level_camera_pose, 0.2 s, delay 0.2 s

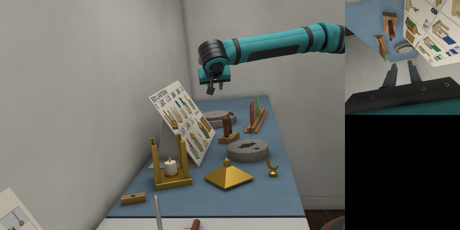R 142 193 1298, 8 58 81, -100 0 10, 29. Camera 445, -3 21 98, 99 13 0
R536548574508558581400500510029

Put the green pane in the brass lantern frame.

R552552600515558580402500518032
